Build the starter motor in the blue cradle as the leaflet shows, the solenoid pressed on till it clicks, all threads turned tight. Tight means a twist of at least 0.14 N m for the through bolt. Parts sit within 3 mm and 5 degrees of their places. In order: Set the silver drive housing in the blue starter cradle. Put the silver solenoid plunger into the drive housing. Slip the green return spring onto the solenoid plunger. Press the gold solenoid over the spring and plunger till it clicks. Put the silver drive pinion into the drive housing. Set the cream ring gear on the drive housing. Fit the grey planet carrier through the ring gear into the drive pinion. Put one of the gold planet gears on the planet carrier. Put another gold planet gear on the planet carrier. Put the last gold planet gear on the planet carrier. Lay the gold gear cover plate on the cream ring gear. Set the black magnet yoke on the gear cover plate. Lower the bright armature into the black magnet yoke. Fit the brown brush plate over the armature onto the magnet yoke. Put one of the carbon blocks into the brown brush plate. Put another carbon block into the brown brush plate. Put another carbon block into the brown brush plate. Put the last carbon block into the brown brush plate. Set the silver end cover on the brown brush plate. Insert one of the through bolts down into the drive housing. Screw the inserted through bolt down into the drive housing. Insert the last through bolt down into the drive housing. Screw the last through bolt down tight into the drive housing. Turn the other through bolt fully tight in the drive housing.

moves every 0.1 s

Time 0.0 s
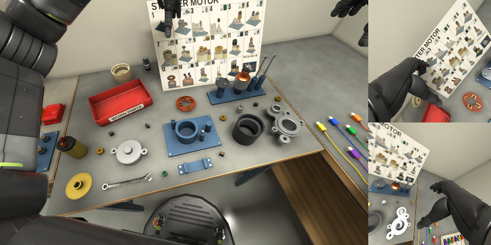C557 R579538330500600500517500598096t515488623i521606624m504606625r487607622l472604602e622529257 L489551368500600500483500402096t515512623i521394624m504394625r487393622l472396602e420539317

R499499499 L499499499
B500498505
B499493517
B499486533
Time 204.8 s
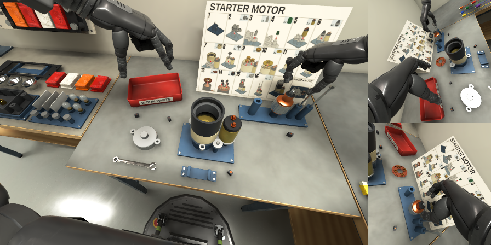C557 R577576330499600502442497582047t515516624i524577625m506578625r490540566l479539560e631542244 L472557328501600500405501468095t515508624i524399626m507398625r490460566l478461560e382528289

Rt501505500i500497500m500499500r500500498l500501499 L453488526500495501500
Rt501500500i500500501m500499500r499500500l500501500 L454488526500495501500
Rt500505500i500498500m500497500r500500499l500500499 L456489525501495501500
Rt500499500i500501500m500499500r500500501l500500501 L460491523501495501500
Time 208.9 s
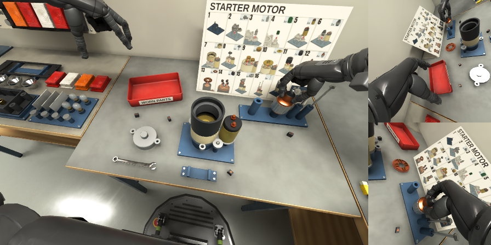C557 R577588330499600503443497582018t516530624i524563625m506562625r490540563l479539557e632546243 L448554342500600500409500459095t515508624i524399626m507398625r490460566l478461560e376533282

Rr500500497
Rr500500497l500500498
Rm501483492r500500497l500500498
hold
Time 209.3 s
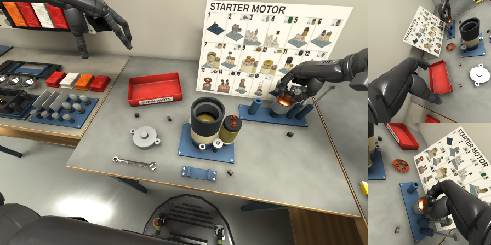C557 R577588330499600503443497582017t516530624i524563625m504562625r490540560l479540554e632546243 L448554342500600500409500459095t515508624i524399626m507398625r490460566l478461560e376533282

Rr500501497l500501498
hold
hold
R499487499t503536483r499501499l500501498
R499475499
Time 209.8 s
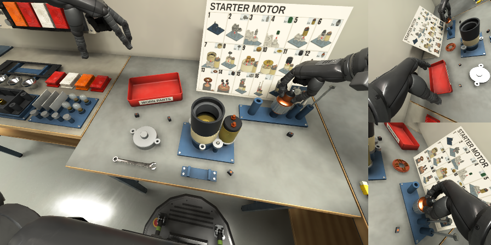C557 R577587330499600502443498582018t516530624i524563625m505562625r490541557l479541552e632546243 L448554342500600500409500459095t515508624i524399626m507398625r490460566l478461560e376533282

R498462500e498486502
R496454497i497479492r500501499
R486450493
R475453489
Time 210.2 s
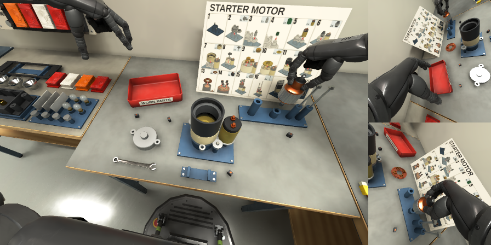C557 R575572329499600503443497582017t515530624i525562625m505562625r490542556l478541551e631541244 L448554342500600500409500459095t515508624i524399626m507398625r490460566l478461560e376533281

R462460486
R454468482e491479513
R450473480e488477516
R449475479e486477518
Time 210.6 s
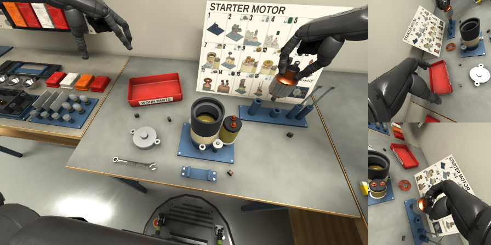C557 R558559322499600503443497582017t515530624i526561625m505562625r490542556l478541551e627532249 L448554342500600500409500459095t515508624i524399626m507398625r490460566l478461560e376533281

R450475480e484477520
R451476480e480473520
R451475481e478472520
R450475480e474470520
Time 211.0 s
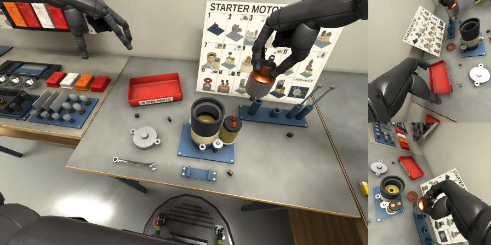C557 R540551316499600503443497582017t514530624i526561625m505562625r490542556l478541551e619522257 L448554342500600500409500459095t515508624i524399626m507398625r490460566l478461560e376533281

R450475480e471469519
R451476480e469469517
R456481482t505536483m500482490r500501499e470474515
R464488484e474479511
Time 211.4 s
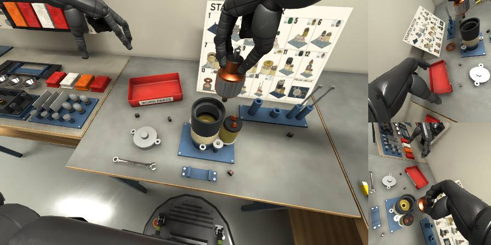C557 R518542307499600503443497582017t514530624i526561625m505562625r490542556l478541551e607510265 L448554342501600500409500459095t515508624i524399626m507398625r490460566l478461560e376533281

R478500490e483489508
R491508495500499500500i494480491e494498505
R499508498e499502503
Re500501501
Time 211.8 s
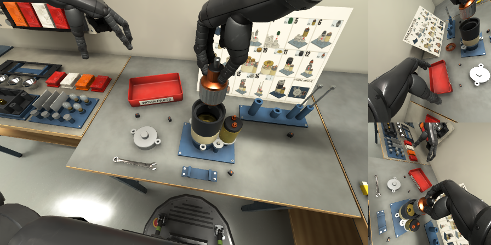C557 R511545305499600503442497582017t515530624i523562625m503561625r490543556l478541551e603508267 L448554342501600500409500459095t515508624i524399626m507398625r490460566l478461560e376533282

hold
R500496498
hold
hold
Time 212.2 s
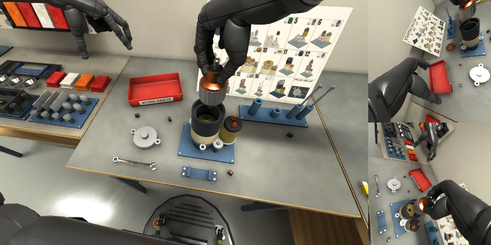C557 R511545305499600503442497582017t515530624i522563625m503561625r490543556l478541551e603508267 L448554342501600500409500459095t515508624i524399626m507398625r490460566l478461560e376533281

hold
R502497498
hold
L501499498
R501496499t503536484m502482491
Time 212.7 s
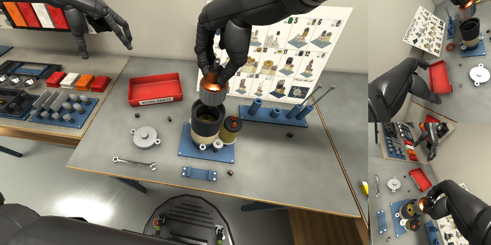C557 R511545305499600503442497582017t515530624i522563625m503561625r490543556l478541551e603508267 L448554342501600500409500459095t515508624i524399626m507398625r490460566l478461560e376533281

hold
hold
R501497499500501502500
R502498499500501504500t502536483
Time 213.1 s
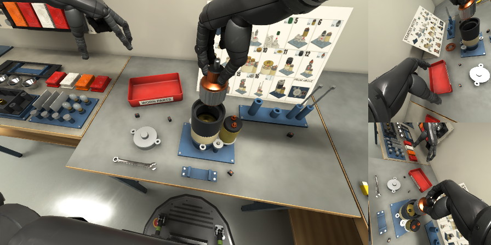C557 R511545305498600503443496582017t515530624i522563625m502561625r490543556l478541551e604508267 L448554342501600500409500459095t515508624i524399626m507398625r490460566l478461560e376533281

hold
R501498498501500502500
R500497498
R500497498500500501500
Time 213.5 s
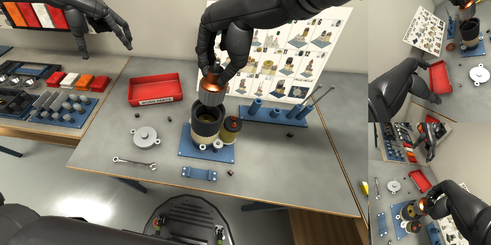C557 R511546305495600503443495582017t515530624i522563625m502561625r490543556l478541551e605509267 L448554342501600500409500459095t515508624i524399626m507398625r490460566l478461560e376533281

R501496499
Rt501536483m503482490
hold
R501500498
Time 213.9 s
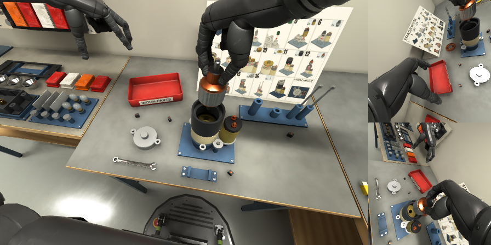C557 R511545305494600503443495582018t512529624i522562625m507562625r490543556l478541551e605510267 L448554342501600500409500459095t515508624i524399626m507398625r490460566l478461560e376533281

R501506497501499501500m499484492
R501513498t505537483i499481492m498485493
R501517499
R501517499t508537484m499483492
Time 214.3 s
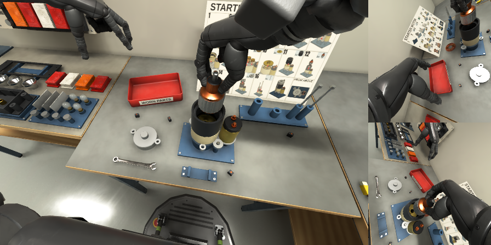C557 R511552305494600503443494582018t509529623i524561625m507563625r490543556l478541551e606512268 L448554342501600500409500459095t515508624i524399626m507398625r490460566l478461560e376533281

R500513498e502503501
R501510498t510536484i496481492m498482491e500502501
R501508498e501502501
R501508498t511537483e500503502
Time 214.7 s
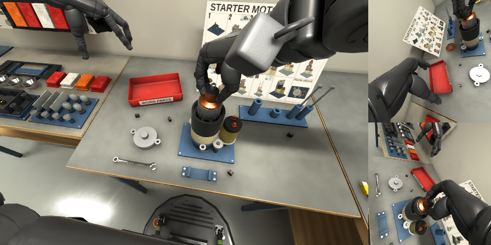C557 R511558305494600503442493582018t510529624i524561625m508563625r490543556l478541551e607514268 L448554342501600500409501459095t515508624i524399626m507398625r490460566l478461560e376533281

R501509499e500503502
R501510499
R500510498
R501510498t510537483
